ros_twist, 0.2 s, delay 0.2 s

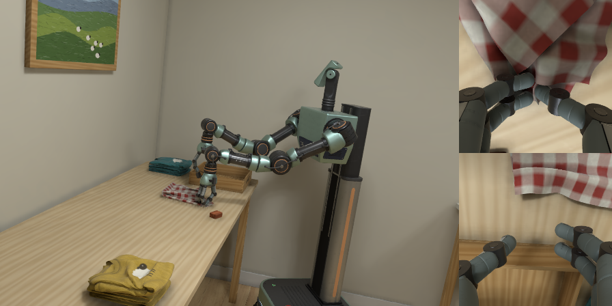R 633 -132 109, 1 -1 -100, 95 -31 2, 41, tips 0 -30 145, 12 29 147, -12 28 147. L 656 124 14, 1 0 -100, -86 -51 -1, 0, tips 0 8 141, 12 -9 142, -12 -10 143. Base. Camera 1087 2003 646, -26 -95 -19, -96 24 12

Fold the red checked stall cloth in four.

right_twist: {linear: {x: 0.000, y: 0.000, z: 0.000}, angular: {x: 0.00, y: 0.00, z: 0.00}}
right_gripper: {position: 0.042}
right_thumb: {thumb_x: 0.000, thumb_y: 0.000, thumb_z: 0.000}
right_index: {index_x: 0.000, index_y: 0.000, index_z: 0.000}
right_middle: {middle_x: 0.000, middle_y: 0.000, middle_z: 0.000}
left_twist: {linear: {x: 0.000, y: 0.000, z: 0.000}, angular: {x: 0.00, y: 0.00, z: 0.00}}
left_gripper: {position: 0.016}
left_thumb: {thumb_x: 0.000, thumb_y: 0.006, thumb_z: 0.008}
left_index: {index_x: 0.000, index_y: -0.005, index_z: 0.007}
left_middle: {middle_x: 0.000, middle_y: -0.003, middle_z: 0.008}
cmd_vel: {linear: {x: 0.000, y: 0.000}, angular: {z: 0.00}}
